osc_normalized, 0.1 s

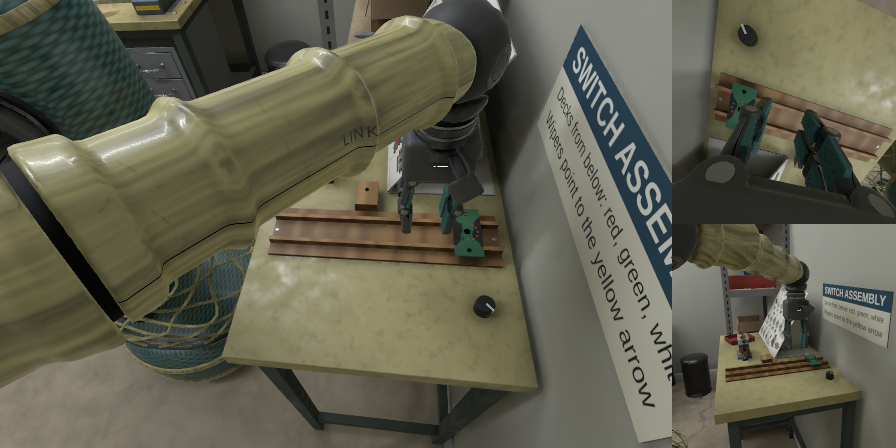R 712 -225 110, -1 0 -100, -100 1 1, 42. Camera 642 -550 521, -11 59 -80, 99 7 -8

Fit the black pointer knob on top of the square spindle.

[0.103, -0.106, -0.028, 0.011, -0.001, -0.006, 0.26]
